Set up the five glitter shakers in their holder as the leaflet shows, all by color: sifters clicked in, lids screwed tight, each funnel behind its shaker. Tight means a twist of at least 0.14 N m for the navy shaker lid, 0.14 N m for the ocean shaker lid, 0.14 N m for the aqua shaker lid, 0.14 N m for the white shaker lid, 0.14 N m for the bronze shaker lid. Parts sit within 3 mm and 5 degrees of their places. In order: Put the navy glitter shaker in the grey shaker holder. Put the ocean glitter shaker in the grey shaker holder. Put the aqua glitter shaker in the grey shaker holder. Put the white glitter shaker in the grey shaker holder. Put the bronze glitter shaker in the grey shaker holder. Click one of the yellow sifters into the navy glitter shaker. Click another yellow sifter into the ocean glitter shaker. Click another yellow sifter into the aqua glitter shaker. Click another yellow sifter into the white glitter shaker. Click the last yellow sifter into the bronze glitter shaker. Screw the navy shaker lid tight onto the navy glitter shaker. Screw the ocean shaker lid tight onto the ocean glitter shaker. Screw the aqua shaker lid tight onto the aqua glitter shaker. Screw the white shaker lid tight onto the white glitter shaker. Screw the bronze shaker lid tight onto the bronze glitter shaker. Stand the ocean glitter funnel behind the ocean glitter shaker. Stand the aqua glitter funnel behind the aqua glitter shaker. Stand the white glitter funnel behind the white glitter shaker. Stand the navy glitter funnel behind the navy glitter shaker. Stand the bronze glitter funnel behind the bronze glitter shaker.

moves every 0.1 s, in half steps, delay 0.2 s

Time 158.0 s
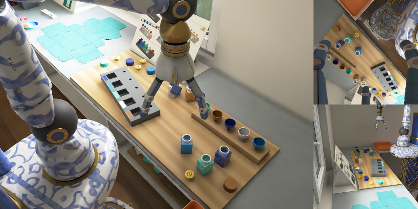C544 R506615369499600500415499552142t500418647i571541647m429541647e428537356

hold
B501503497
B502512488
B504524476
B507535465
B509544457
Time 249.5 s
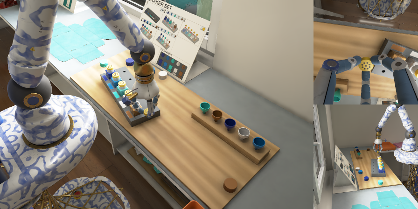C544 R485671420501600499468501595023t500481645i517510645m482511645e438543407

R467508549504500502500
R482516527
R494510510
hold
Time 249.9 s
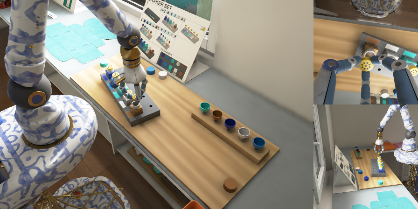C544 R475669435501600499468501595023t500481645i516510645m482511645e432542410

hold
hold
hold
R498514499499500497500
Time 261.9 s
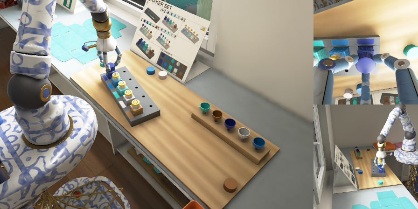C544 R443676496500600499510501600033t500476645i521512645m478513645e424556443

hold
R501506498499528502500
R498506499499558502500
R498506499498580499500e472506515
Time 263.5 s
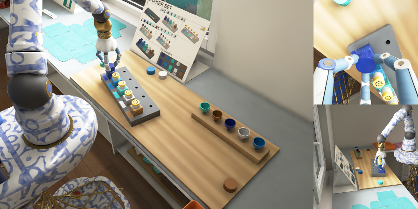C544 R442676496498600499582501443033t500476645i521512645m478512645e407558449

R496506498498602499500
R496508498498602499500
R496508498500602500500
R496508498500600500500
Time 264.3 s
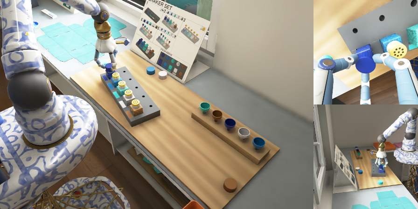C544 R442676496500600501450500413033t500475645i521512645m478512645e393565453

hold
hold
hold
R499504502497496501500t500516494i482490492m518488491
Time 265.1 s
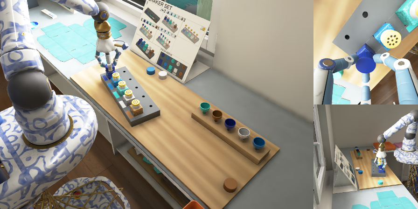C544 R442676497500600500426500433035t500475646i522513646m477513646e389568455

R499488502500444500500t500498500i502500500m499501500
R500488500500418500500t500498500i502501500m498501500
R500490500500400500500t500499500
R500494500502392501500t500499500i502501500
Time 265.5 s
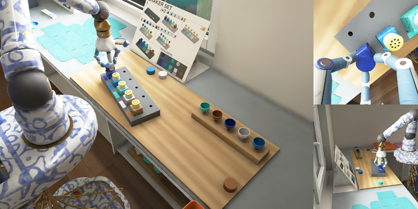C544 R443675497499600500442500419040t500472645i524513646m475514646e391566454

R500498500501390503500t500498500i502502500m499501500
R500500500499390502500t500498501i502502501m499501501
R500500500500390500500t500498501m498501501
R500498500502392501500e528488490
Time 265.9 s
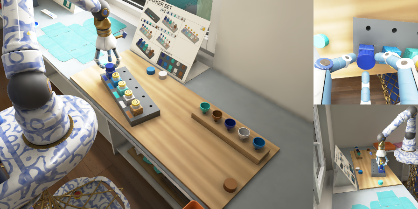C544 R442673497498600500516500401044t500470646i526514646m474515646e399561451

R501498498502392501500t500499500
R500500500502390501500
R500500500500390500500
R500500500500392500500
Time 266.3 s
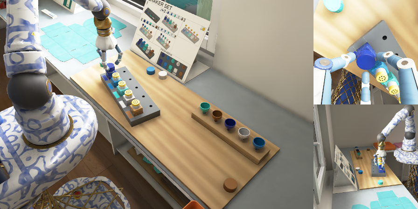C544 R443673497498600499583501444048t500468647i528516647m472516647e405558448

R500500500499392502500
R499500497499392502500
R500500500502390501500
R500498500502390501500
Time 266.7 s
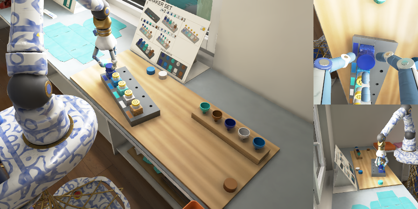C544 R442674496499600498597502523048t500468646i528516647m472516647e412556446

R500500500500392500500
R499500497500392500500
R499500497499392502500e523498492
R500500500499390502500
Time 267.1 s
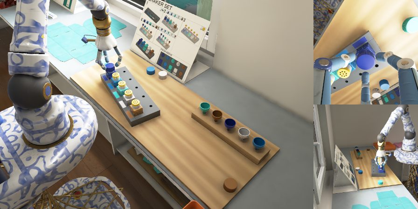C544 R442674496500600498550502587048t500468646i528516647m472516647e418555444

R500500500502390501500
R500498500502392501500
R500498500500392500500
R500500500500390500500
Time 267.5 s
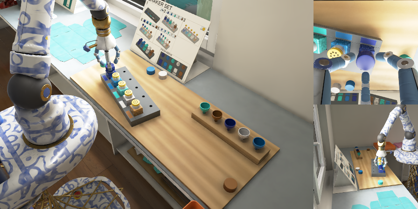C544 R442674496500600498470502595048t500468646i528516647m472516647e424554442

R501502498502390501500
R499502497502392501500
R500504500500392500500i501500500
R500506500500392500500
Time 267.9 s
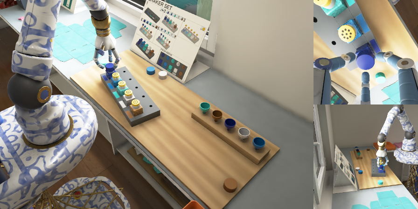C544 R442674496500600499410501543048t500468646i528516647m472516647e430555439

R500508500502394501500e526508494
R500508500502408501500
R500508500502428501500
R500506500500460500500
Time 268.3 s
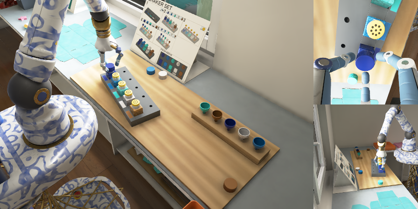C544 R442675496500600500406500465049t500468646i528516647m472516647e437556438

hold
hold
hold
Rt500502500i497499500m503499500
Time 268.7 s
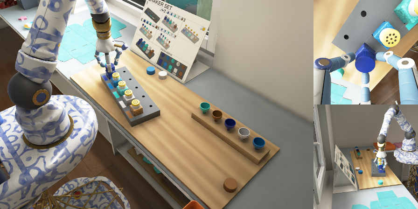C544 R442676496500600500424500435049t500468646i528516647m472516647e440557437

Rt500505500i495498500m505498500
hold
Rt500504500i495497500m505497500
Rt500505500i495497500m504497500
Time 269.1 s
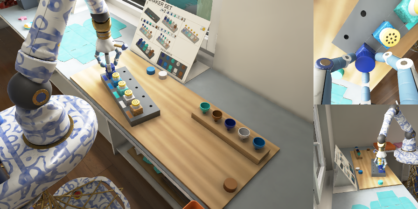C544 R442676496500600500423500436042t500471646i525515647m475514647e440557437

Rt500505498i493496497m507496497
Rt500517493i479488489m521488489
Rt500527486i468481478m533481478
Rt500529484i466480475m535480475
R502500501i465480475
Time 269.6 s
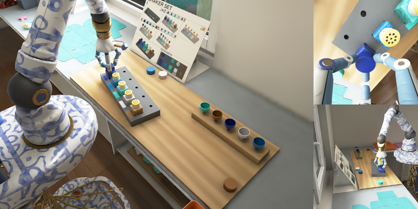C544 R442676496500600500423500436036t500474646i522513646m478512646e440557437

R504504502500504500500
R504502502500526500500m535480474
R502502501500554500500t500527486m535480475
R500502500498580499500
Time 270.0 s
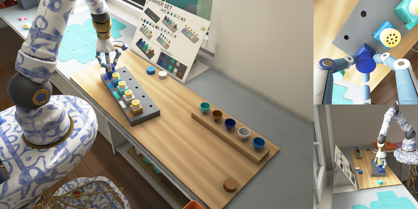C544 R443677496500600500422500437034t500475645i522513646m479512646e440558438

R500502500498596499500
R500502500498602499500
R501502498498604499500
R500502500499604497500
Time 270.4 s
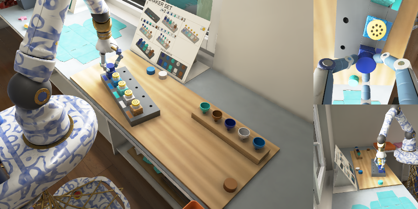C544 R443677497500600499401500486034t500475645i522512646m479513646e435557439

R500502500499604497500
R500502500500604500500
R500502500500604500500
R500502500498604499500
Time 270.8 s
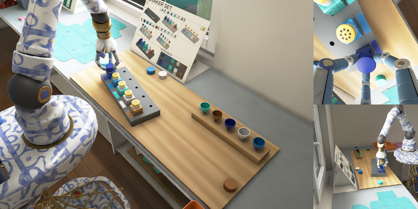C544 R443677497501600499420501559034t500475645i522512646m479513646e429556442

R500502500498604499500e466502514
R500502500498604499500
R500502500498604499500i464482475m534480475
R500502500500602500500
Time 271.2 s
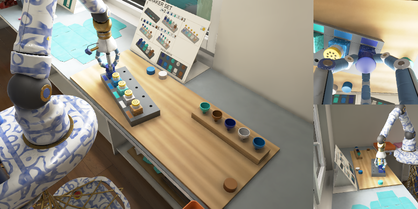C544 R443677497500600498485502599033t500475645i522512646m479513646e423556444

R500502500500602500500
R500502500498604499500
R500502500498604499500
R500502500500604500500
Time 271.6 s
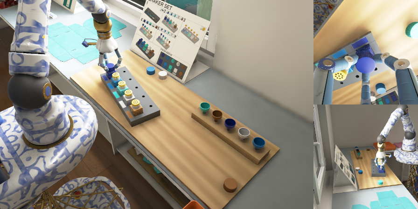C544 R443677497499600498558502582033t500475645i522513646m479512646e417557446

R500502500500604500500
R500502500500602500500e465510512
R498502499500602500500
R500502500498604499500
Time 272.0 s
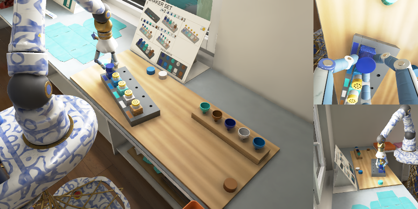C544 R443677496499600498599502517033t500475645i522513646m479512646e411558448

R500502500498604499500
R500502500500602500500
R500502500500604500500
R500502500500604500500
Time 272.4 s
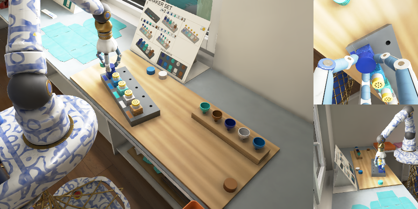C544 R443677497498600499583501444033t500475645i522513646m479512646e404561451

R500502500498602499500
R500502500498594499500
R500502500501582498500
R500502500501566498500
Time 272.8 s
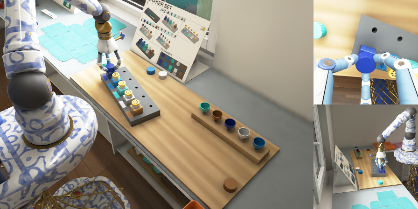C544 R443677497498600500520500402033t500475645i522513646m479512646e398563453

R503502499500554500500e477514508
R503500499500542500500
R503500499500530500500i462485475m532477476
R503500499500516500500
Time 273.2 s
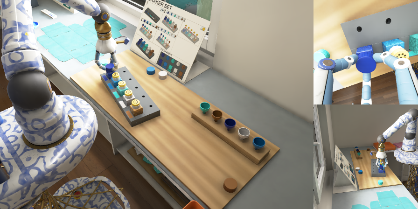C544 R442677497499600500469500405034t500475645i523511646m481514645e393566454

hold
Ri461486475m530475476
hold
R503500499500504500500i460487475
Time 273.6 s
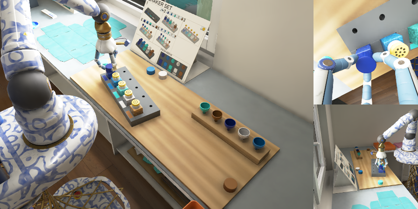C544 R442677497499600500456500410034t500475645i524510646m481515645e391567455

R503500499500514500500
R503500499500522500500
R503500499500518500500i460487474m529473476
hold
Ri460488474m527471476
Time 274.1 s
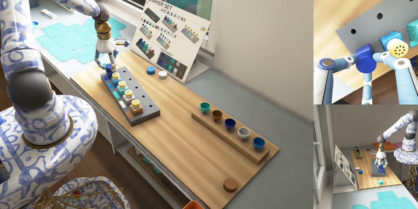C544 R442677497499600500449500414034t500475645i524511646m482516645e390568455

hold
Rt500521490i468487481m524478482
Rt500507497i488497496m508491496
R503498499t500499500i500500501m500500501
Rt500499500i501501500m499500500
R502494501t500499500i501502500m499500500
R502476501t500498500i502502500m499500499
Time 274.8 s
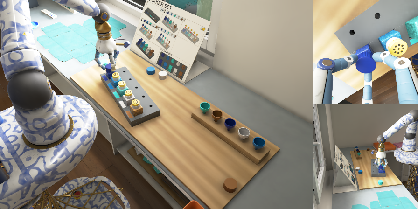C544 R443677497499600500447500415036t500474645i524510646m481518646e390568455

R504460502501492498500t500494500i505504500m494502500
R523466507501458498500t500494501i504504500m491501500
R543484516498424499500i503504500m492500501
R554498520498408499500m495498500
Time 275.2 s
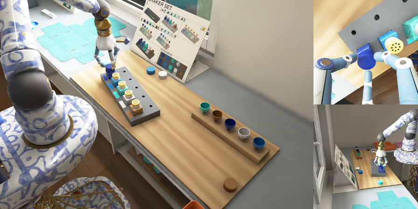C544 R443672497500600501448500415042t500471646i527513647m479519646e390566453

R553506517500400500500t500499500
R553508517502398501500i500501500m499499500
R553510517502398501500
R553510517503398499500e555512509
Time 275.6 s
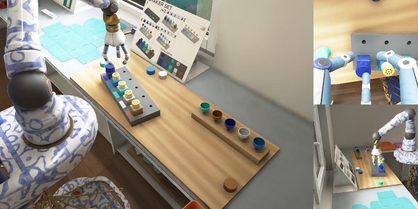C544 R453671500500600499510499400052t500466647i530516647m471518646e402565455

R553510517503398499500e553514509
R553510519501398498500e559514505
R553510519501398498500e561516503
R553508517502398501500e560518501
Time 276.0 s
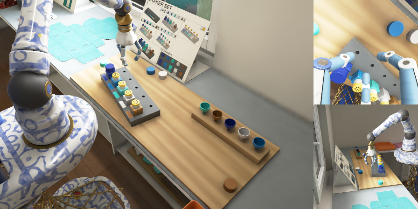C544 R465673504499600500576500435052t500466646i530517647m470517646e415568457

R553508517502400501500
R553510517503400499500
R551512519503398499500
R545522516501398498500
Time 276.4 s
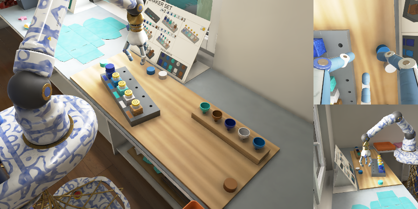C544 R476675508499600499600501506052t500466646i530517647m470517646e428572458

R540532512501404498500
R527542509502430501500
R513544505502458501500
R504530502501480498500
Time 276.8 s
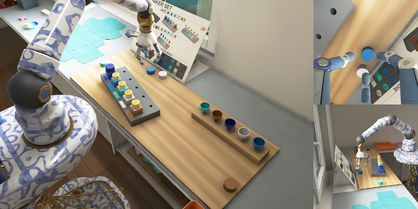C544 R486680512500600499569501572052t500466646i530517647m470517646e440579458

hold
hold
hold
R500514500
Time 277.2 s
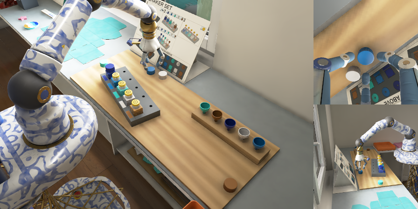C544 R488687512500600500554500584052t500466646i530517647m470517646e443583458

R498526499
R500530500
R498528499
R498518499
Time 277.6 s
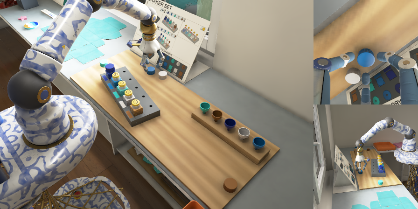C544 R488689512500600500554500584052t500466646i530517647m470517646e443584459

hold
R500500500
hold
Rt500502500i498499500m502499500
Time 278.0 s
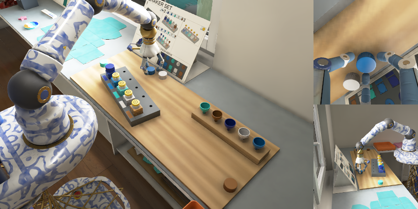C544 R488693512500600500554500584052t500466646i530517647m470517646e444586460

Rt500508500i493496500m507496500
Rt500504500i498499500m502499500
Rt500508497i489494496m511494496
Rt500501500i498499500m501499500
Rt500503501i497498501m503498501
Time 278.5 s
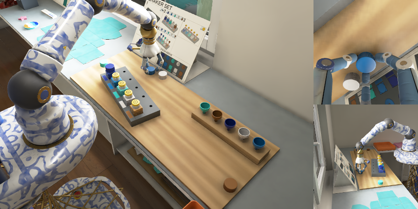C544 R488693512500600500554500584043t500471646i526515647m474515646e444586460

Rt500507498i491495497m509495497
Rt500519492i476486487m524486487
Rt500528484i466480475m535480475
Rt500527485
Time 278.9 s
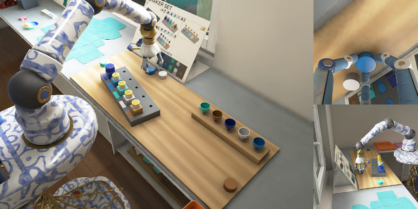C544 R488693512500600500554500584036t500474646i522513646m477513646e444586460

R498496499500498500500m533481477
R494478493500486500500m532481478
R486460488500468500500
R476458479500438500500
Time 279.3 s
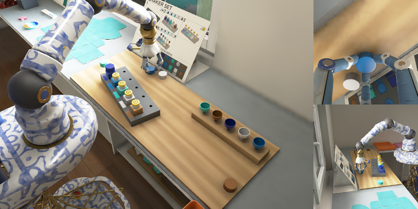C544 R487693512500600500552500585034t500476645i522513645m479513645e444586460

R469464475500410500500
R466470471500398500500
R463472468500398500500e497454466
R463474470498398499500
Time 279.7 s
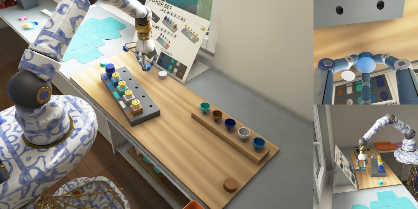C544 R482684507500600501503499600034t500476645i521513645m479513645e443576454

R461474469498396499500
R463474468500396500500
R463474468500396500500
R463474470498396499500
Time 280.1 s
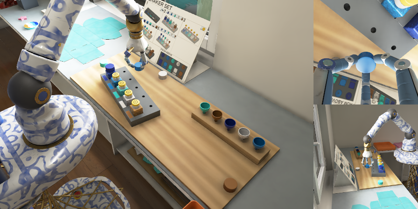C544 R474679501500600501432500573034t500476645i521513645m479513645e442566446

R463476470498398499500
R463476468498398499500
R463474468498396499500
R461474469500396500500
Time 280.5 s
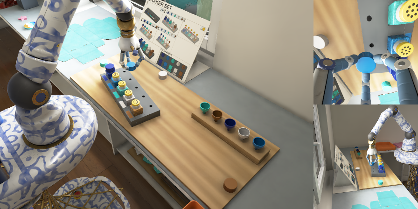C544 R466674494500600501400500505034t500476645i521513645m479513645e443559437

R461474469499398502500
R463476468498398499500
R463480468500402500500
R466494471499424502500
